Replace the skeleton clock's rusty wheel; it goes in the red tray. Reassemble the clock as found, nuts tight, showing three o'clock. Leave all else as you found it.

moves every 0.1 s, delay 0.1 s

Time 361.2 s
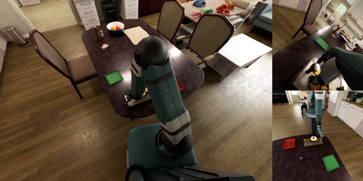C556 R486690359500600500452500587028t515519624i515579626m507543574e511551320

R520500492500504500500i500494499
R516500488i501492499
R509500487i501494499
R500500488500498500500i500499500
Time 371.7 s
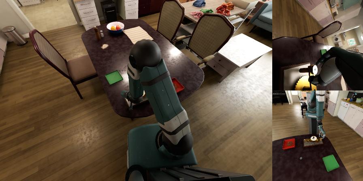C556 R483690362518592535414497552026t514519625i515575625m506543574e507554321

Rt500513500i500488500
Rt500503499i500497499
Rt501511496i501490496m500500498
Rt502520493i503482493m500500497
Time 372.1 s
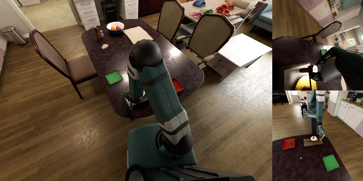C556 R483690362518592535414497552012t515528625i515565626m506543574e507554321

Rt502523491i503479492m500500497
Rt502524492i503479493m500500497
R500499501496505502500t502523492m500500497
R500499502490514507500m500500497
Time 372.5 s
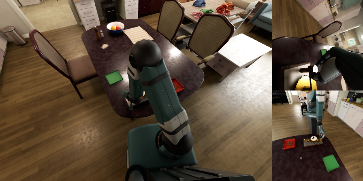C556 R483691362518592534415497552010t515529624i515564625m506544570e507554321

R501499503487520511500i504479492m500500497
R502498503487522512500
R503498504488523512500t506523492m500500497
R503499503489523513500
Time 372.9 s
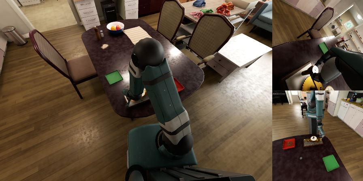C556 R483691362509599512434497575010t510529624i517563625m506544567e509553321

R504499502491523514500t510523492m500500497
R505499502492523514500
R505500502493523515500t514524493m500501498
R506500501494523516500
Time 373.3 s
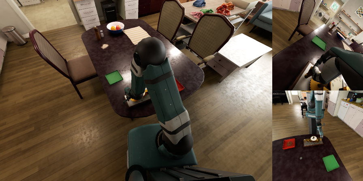C556 R483691362490599499463497593009t507530623i518563625m506544564e511553322

R506500501496523517500t516524492m500501499
R506501500497523519500
R506501500498517515500t518524492
R504500501499509507500
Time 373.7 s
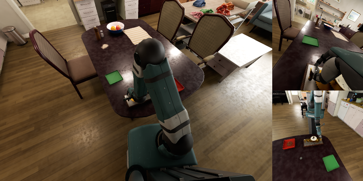C556 R483691362464593501495497600009t506531623i518564625m506545563e511555325

Rt519523492
hold
hold
R499500500500500500500t518522492
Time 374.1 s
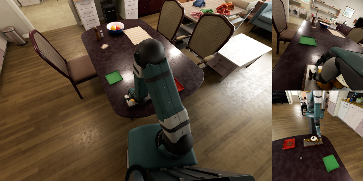C556 R484691362461592502500498600009t509531623i517564625m506545563e511556326

hold
hold
hold
Rt509513496i500487496
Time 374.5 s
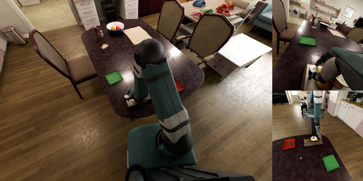C556 R484691361461592502500498600009t512531623i517564625m506545563e511556326

R499499501t500502500i500498500
Rt498498500i500502500
Rt499496500i501504500
R501500501t501491500i501508500m500500502
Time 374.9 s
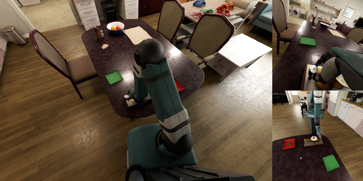C556 R484691362461592502500498600011t510529624i517566625m506545563e511556326

Rt504488500i500509500m500499506
Rt504492500i499505500m500498507
Rt503497501i498502500m500499507
R500497500m500500506
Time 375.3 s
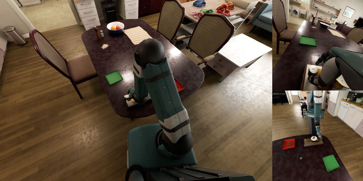C556 R484691362461592502500498600025t513519624i516574625m506543569e511556326

R500490500
R501482502t501500500
R504476506501501499500
R509476514501501498500
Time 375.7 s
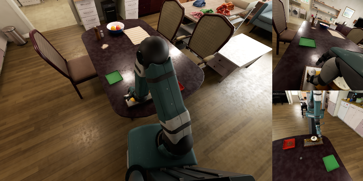C556 R485685363462592502500498600025t514519625i515575625m506543574e513553323

R516481526501502496500
R522489536501503495500
R526496541501503494500
R527501544501503493500
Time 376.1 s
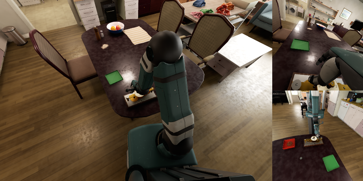C556 R492678375467594505503496600025t515519624i515575625m506544574e520547319

R528504544500502493500
R529507544500502493500
R529509543501501494500
R529511543501501494500
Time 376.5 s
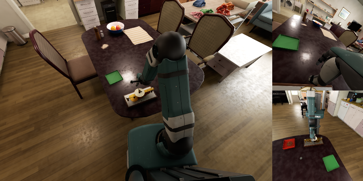C556 R504681393477597505506496600025t515519624i515575625m506544574e526551325

R529512543500500494500
R528514543500499494500
R528515542500499494500
R527516541500499494500
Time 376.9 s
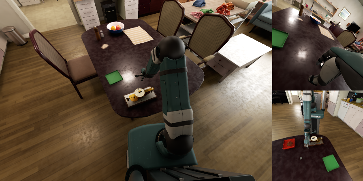C556 R516687411486599505505496600025t515519624i515575625m506544574e531559334

R527517541500499494500
R526519540500498494500
R524520537500498495500
R522520533500498496500
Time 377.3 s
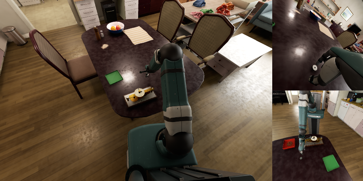C556 R527694428494600503502497600025t515519624i515575625m506544574e535572343

R519520528500499496500
R514519522500499497500
R509517514
R506513508501499499500
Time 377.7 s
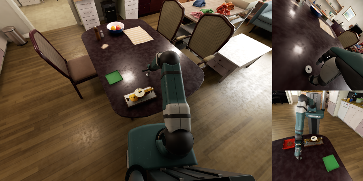C556 R534703439499600502500498600025t515519624i515575625m506544574e539585349

R503507503
hold
R500500499500500500500
hold
R498502500
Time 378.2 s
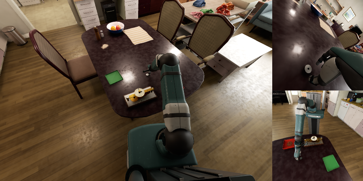C556 R536706441500600503500497600025t515519624i515575625m506544574e540589351

R492507500500499500500
R488511500500498500500
R491511500
R495509500
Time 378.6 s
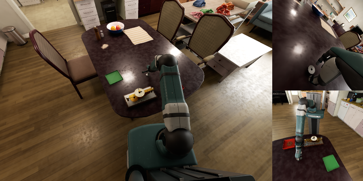C556 R533708441500600503498497600025t515519624i515575625m506544574e538591351

hold
hold
hold
hold
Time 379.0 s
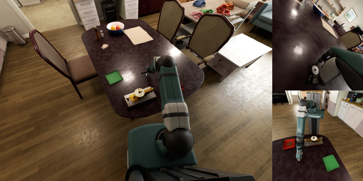C556 R531711441500600503498497600025t515519624i515575625m506544574e538593352

Rt500510500i500490500
Rt500512500i500488500
Rt500512500i500487500
Rt500502499i500497499
Rt501504498i501494498m500500499
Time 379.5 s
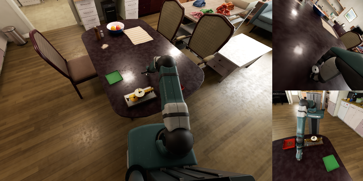C556 R531710441500600503498497600013t515527625i515566626m506544574e538593352

Rt501509497i502491497m500500497
hold
Rt500511498i501490498m500500497
Rt500510498i501490497m500500497
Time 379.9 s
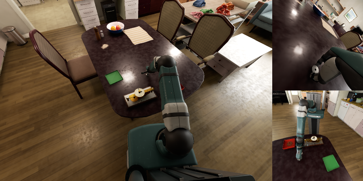C556 R531711441500600503498497600012t515528624i516565625m506544571e538593352

R500499500m500500497
R500495498m500500497
R500489494
R501484489m500500497
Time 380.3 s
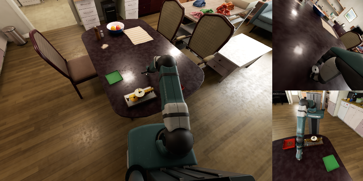C556 R531709440500600503498497600012t515528624i515565625m507544568e538592351

R503480481
R504477472m500500497
R505475463
R506474457499501500500
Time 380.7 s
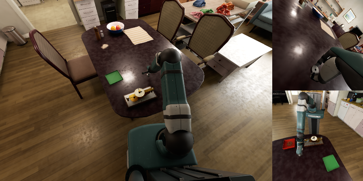C556 R533700431500600503498497600012t515528624i515565625m507544564e538581348

R506475454m500501499
R506477453499501500500
R507478451
R507480452499501500500
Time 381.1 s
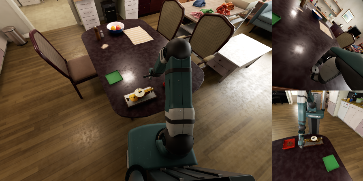C556 R535690411500600503499497600012t515528624i515565625m507545563e539564338

R507484454499502500500
R506488458
R505493464500501500500
R504499472
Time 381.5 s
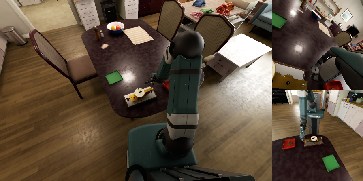C556 R537683392500600503501497600012t515528624i515565625m507545563e540551328

R502505482499501500500
R501507490
hold
R501501499
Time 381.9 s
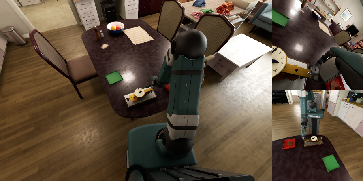C556 R538685385500600503502497600012t515528624i515565625m507545563e541550326

hold
R500500500
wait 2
R499502499
R497505499500499500500
R497505499
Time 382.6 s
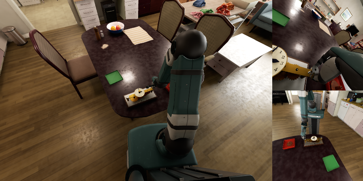C556 R538686384500600503502497600012t515528624i515565625m507545563e541550327

R499504500
R500506500
R500509500
R500507500
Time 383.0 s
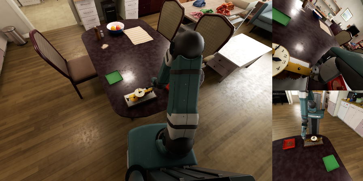C556 R537688384500600502501498600012t515528624i515565625m507545563e540552328

R500503500
hold
hold
hold
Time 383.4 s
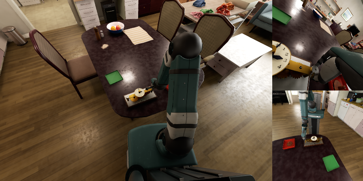C556 R537690384500600502501498600012t515528624i515564625m507545563e540553330

Rt499509498i501492498
Rt500504499i501497499
Rt500499500i500501500
Rt500497500i500503500
Rt500496500i500505500
Rt500492500i500508500m500499504
Rt500494500m500498507
Rm500498507
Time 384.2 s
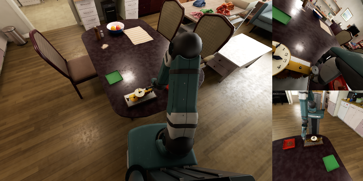C556 R537690384500600503501497600020t515522624i515570625m507544564e540553330

Rt500499500m500500506
R504500492499501500500m500501504
R509499483498502500500m500501503
R511499480498503500500
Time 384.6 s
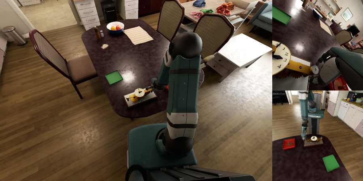C556 R538690383500600502502498600025t515519624i515574625m507543572e541553329

R512500481498503500500
R508501482499502500500
R502500483i501494500
R495500489500499500500
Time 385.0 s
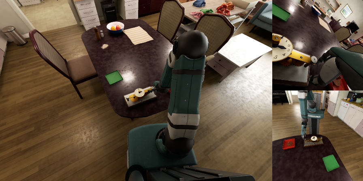C556 R542690375500600500505500600026t515519624i515576625m507544574e543551327

R490500494500497500500i500500501
R485500501500496500500i500501500
R482500506500495500500
R483500512500495500500
